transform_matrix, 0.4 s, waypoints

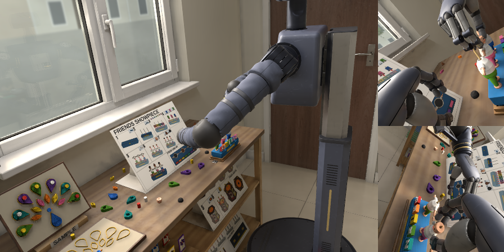R 395 -38 859, 3 2 -100, 42 91 3, 29, tips 15 25 124, 23 69 125, 6 69 125, -10 41 62, -22 40 56. L 493 80 825, 18 -43 -88, -33 82 -47, 37, tips 14 -21 125, 24 -73 126, 6 -73 125, -10 -40 66, -22 -39 59. Base. Camera -157 1245 1443, 47 -81 -36, -88 -46 -10
right matrix: -0.909 0.416 0.032 0.395 0.416 0.909 0.022 -0.038 -0.020 0.033 -0.999 0.859; gripper: 0.029; thumb: 0.015 0.025 0.124; index: 0.023 0.069 0.125; middle: 0.006 0.069 0.125; ring: -0.010 0.041 0.062; little: -0.022 0.040 0.056
left matrix: -0.929 -0.326 0.175 0.493 -0.370 0.822 -0.434 0.080 -0.003 -0.468 -0.884 0.825; gripper: 0.037; thumb: 0.014 -0.021 0.125; index: 0.024 -0.073 0.126; middle: 0.006 -0.073 0.125; ring: -0.010 -0.040 0.066; little: -0.022 -0.039 0.059
base: 0.000 0.000 0.000

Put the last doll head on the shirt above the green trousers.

right matrix: -0.878 0.478 0.018 0.396 0.478 0.878 0.012 -0.036 -0.010 0.019 -1.000 0.891; index: 0.024 0.068 0.125; ring: -0.010 0.041 0.064; little: -0.022 0.040 0.057
left matrix: -0.929 -0.326 0.175 0.493 -0.370 0.822 -0.434 0.080 -0.002 -0.468 -0.884 0.825; thumb: 0.015 -0.021 0.125; middle: 0.006 -0.072 0.125; little: -0.022 -0.040 0.059
